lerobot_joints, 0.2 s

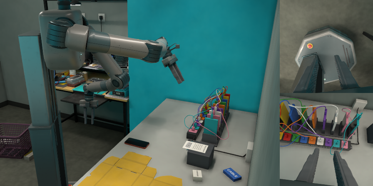R joints 77 -5 -89 73 46 -99 107, 703 88 1123, 46 -28 -84, -50 -86 1, 36. L joints 40 -11 143 112 152 81 124, 85 330 736, -4 -23 -97, 99 -16 0, 40. Torso joints 939. Base. Camera 355 -1421 1605, 6 94 -35, 100 -6 0
{"right_j1.pos": 77.0, "right_j2.pos": -5.4, "right_j3.pos": -89.0, "right_j4.pos": 73.4, "right_j5.pos": 45.9, "right_j6.pos": -99.1, "right_j7.pos": 107.0, "right_grip.pos": 28, "left_j1.pos": 40.1, "left_j2.pos": -11.1, "left_j3.pos": 142.6, "left_j4.pos": 111.6, "left_j5.pos": 151.8, "left_j6.pos": 80.9, "left_j7.pos": 124.0, "left_grip.pos": 32, "t1.pos": 939.1, "forward.pos": 0.0, "left.pos": 0.0, "turn_left.pos": 0.0}

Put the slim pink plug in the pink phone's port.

{"right_j1.pos": 76.8, "right_j2.pos": -10.8, "right_j3.pos": -89.2, "right_j4.pos": 67.3, "right_j5.pos": 45.3, "right_j6.pos": -98.2, "right_j7.pos": 106.6, "right_grip.pos": 28, "left_j1.pos": 40.2, "left_j2.pos": -11.2, "left_j3.pos": 142.6, "left_j4.pos": 111.8, "left_j5.pos": 151.9, "left_j6.pos": 81.0, "left_j7.pos": 124.0, "left_grip.pos": 32, "t1.pos": 938.4, "forward.pos": 0.0, "left.pos": 0.0, "turn_left.pos": 0.0}
